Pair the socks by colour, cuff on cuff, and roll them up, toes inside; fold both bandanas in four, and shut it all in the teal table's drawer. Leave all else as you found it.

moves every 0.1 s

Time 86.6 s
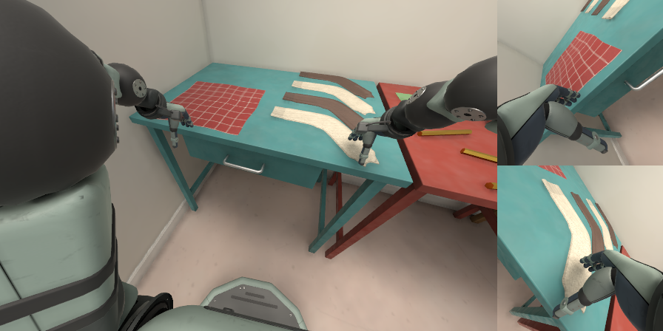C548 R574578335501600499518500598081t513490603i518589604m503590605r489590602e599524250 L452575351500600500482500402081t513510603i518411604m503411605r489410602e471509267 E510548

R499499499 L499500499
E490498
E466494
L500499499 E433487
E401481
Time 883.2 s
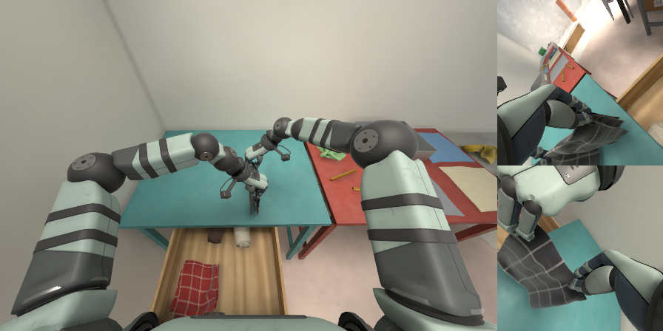C548 R505627359500600500400500495000t512531606i517544606m503543606r490539602e557549303 L507626329500600500400500494000t513469606i520458605m503460604r490462602e421568304 E500548

hold
hold
hold
hold
hold
B497500500
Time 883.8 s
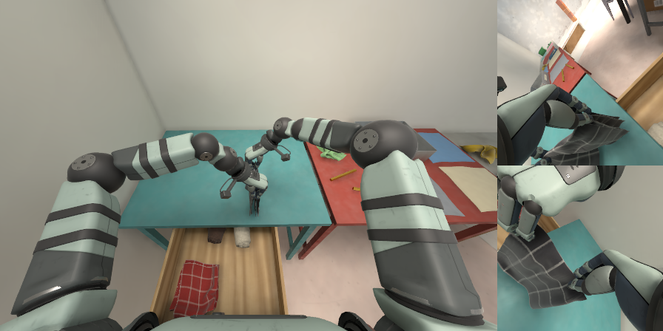C548 R505627359500600500400500495000t512531606i517544606m503543606r490539602e557549303 L507626329500600500400500494000t513469606i520458605m503460604r490462602e421568304 E500548

B485500500
B470501500
B456502500
B449502500
B449502500
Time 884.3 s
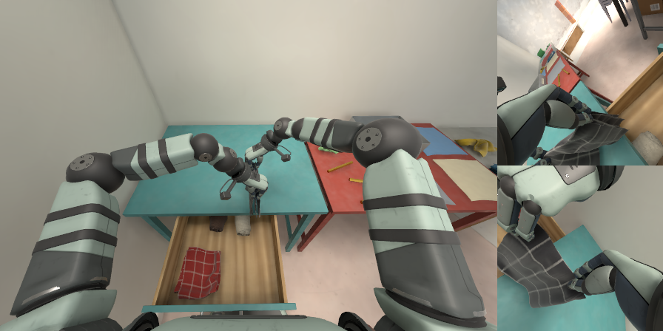C548 R505626358500600500400500495000t512531606i517544606m503543606r490539602e558548302 L507626328500600500400500494000t513469606i520458605m503460604r490462602e421568303 E500548

B456502500
B469501500
B486500500
hold
hold
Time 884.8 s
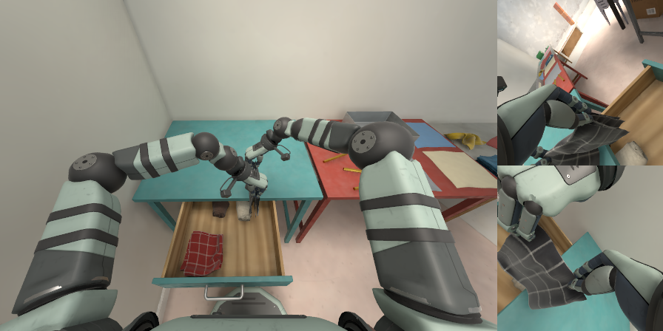C548 R505627360500600500400500495000t512531606i517544606m503543606r490539602e557550305 L507626331500600500400500494000t513469606i520458605m503460604r490462602e422569305 E500548

hold
hold
hold
hold
hold
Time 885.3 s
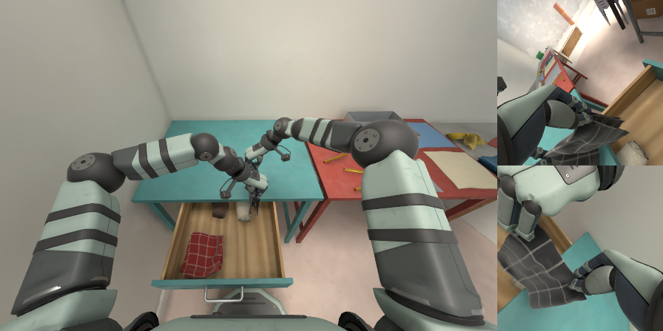C548 R505626359500600500400500495000t512531606i517544606m503543606r490539602e557549303 L507626329500600500400500494000t513469606i520458605m503460604r490462602e421568304 E500548

hold
hold
hold
hold
hold
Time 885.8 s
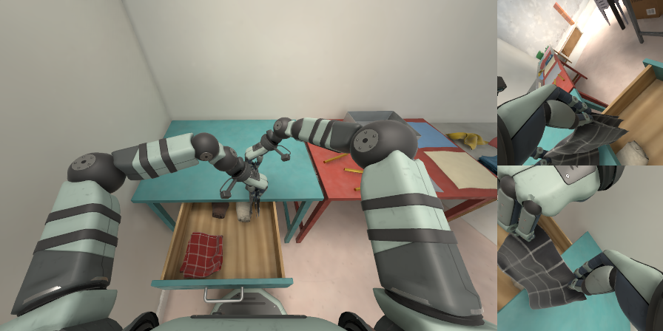C548 R505627359500600500400500495000t512531606i517544606m503543606r490539602e557549303 L507626329500600500400500494000t513469606i520458605m503460604r490462602e421568303 E500548

hold
hold
R501500497 L500500498
R502500490501500500500 L501500490
R504499483502500500500 L503499483500501500500
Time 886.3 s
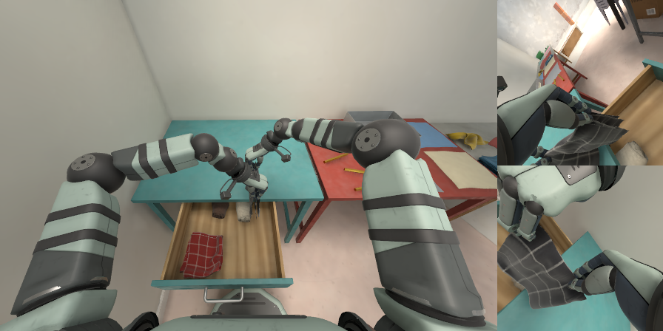C548 R506627357500600500400500495000t512531606i517544606m503543606r490539602e558547302 L507627328500600500400500494000t513469606i520458605m503460604r490462602e421568303 E500548

R505499479503501500500 L503499479500502500500
R505499479 L503499479
R505500480502500500500 L503500480500501500500
R505500481502500500500 L503500480500502500500
R505500481502501500500 L503500480
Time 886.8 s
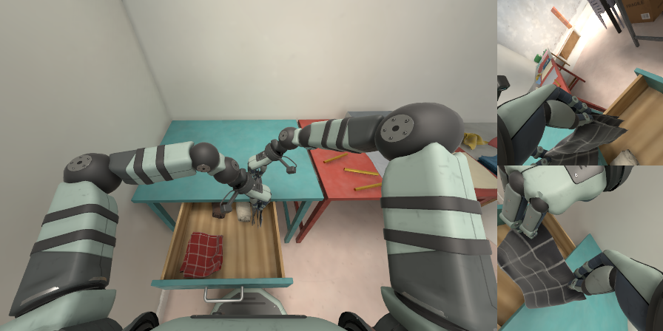C548 R508627347500600505400500496000t512531606i517544606m503543606r490539602e561538297 L509627317500600500400500498000t513469606i520458605m503460604r490462602e420568303 E500548

R505501480502501500500 L503501480500501500500e499506501
R505504482503500500500 L503504482500502500500
R505507485503500500500 L503507484
R504509486503500500500 L503509486500502500500
R504509486503501500500 L504509486
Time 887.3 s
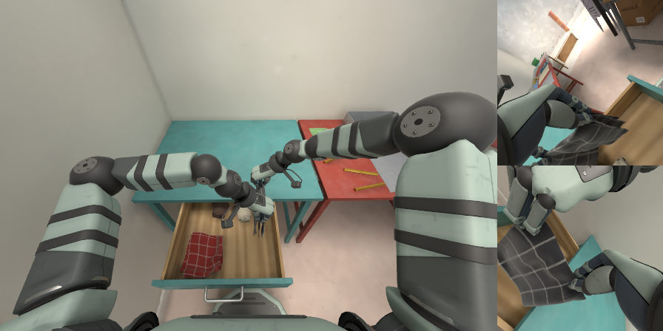C548 R511630339500600509400500497000t512531606i517544606m503543606r490539602e563533294 L511629309500600500400500500000t513469606i520458605m503460604r490462602e421571304 E500548

R505509486503501500500 L504508485500502500500
R505509486503500500500 L503508485500502500500
R504509486503500500500 L503509485500502500500
R504510487503501500500 L503509486
R504513489 L503513488500502499500
